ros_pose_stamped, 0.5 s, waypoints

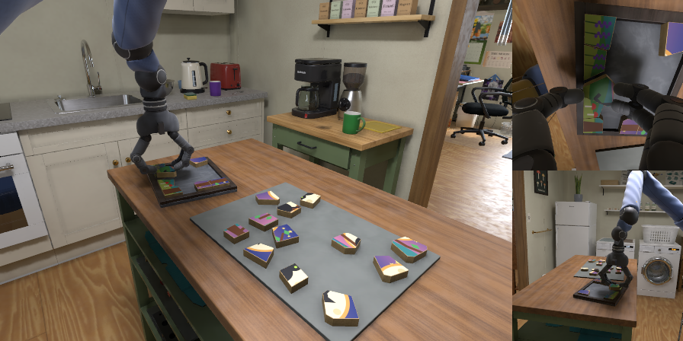R 594 218 49, 3 0 -100, 97 -23 3, 43, tips 0 -32 159, 15 33 160, -15 33 160. Base. Camera 259 -584 403, 60 70 -39, 76 -65 0
pose: {position: {x: 0.5940, y: 0.2178, z: 0.0494}, orientation: {x: 0.785, y: 0.620, z: 0.011, w: 0.008}}
gripper: {position: 0.0432}
thumb: {thumb_x: 0.0000, thumb_y: -0.0324, thumb_z: 0.1593}
index: {index_x: 0.0152, index_y: 0.0333, index_z: 0.1605}
middle: {middle_x: -0.0152, middle_y: 0.0333, middle_z: 0.1604}
base: {forward: 0.0000, left: 0.0000, turn_left: 0.000}

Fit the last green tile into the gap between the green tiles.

pose: {position: {x: 0.5979, y: 0.2185, z: 0.0458}, orientation: {x: 0.785, y: 0.619, z: 0.011, w: 0.008}}
gripper: {position: 0.0282}
thumb: {thumb_x: 0.0000, thumb_y: -0.0288, thumb_z: 0.1572}
index: {index_x: 0.0152, index_y: 0.0310, index_z: 0.1595}
middle: {middle_x: -0.0152, middle_y: 0.0310, middle_z: 0.1595}
base: {forward: -0.0001, left: 0.0000, turn_left: 0.000}
